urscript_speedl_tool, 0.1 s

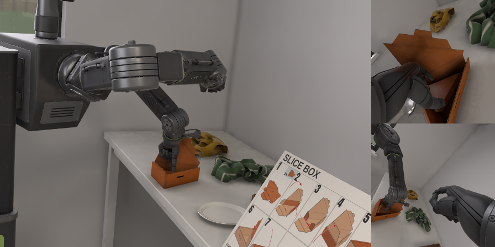R 88 253 1426, 8 87 49, 14 -50 85, 0, tips 28 66 80, 24 92 102, 5 34 53, -8 32 49, -19 32 46. L 9 553 1689, 7 99 -7, 21 -9 -97, 32, tips 12 -9 105, 12 -71 106, 5 -38 54, -9 -36 47, -18 -35 43. Base. Camera 1469, 2 23 97, 99 -10 0

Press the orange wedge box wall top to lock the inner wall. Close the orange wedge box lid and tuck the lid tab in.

speedl(in_tool([0.000, 0.000, 0.000, 0.00, 0.00, 0.00]), a=5) # right
rq_move(255) # right
set_thumb([0.000, 0.000, 0.000]) # right
set_index([0.000, 0.000, 0.000]) # right
set_middle([0.000, 0.000, 0.000]) # right
set_ring([0.000, 0.000, 0.000]) # right
set_little([0.000, 0.000, 0.000]) # right
speedl(in_tool([-0.061, 0.049, -0.111, -0.02, 0.00, 0.18]), a=5) # left
rq_move(140) # left
set_thumb([0.000, 0.000, 0.000]) # left
set_index([0.000, 0.000, 0.000]) # left
set_middle([0.000, 0.003, 0.014]) # left
set_ring([0.000, -0.020, 0.012]) # left
set_little([-0.001, -0.010, -0.008]) # left
set_base([0.000, 0.000, 0.00])
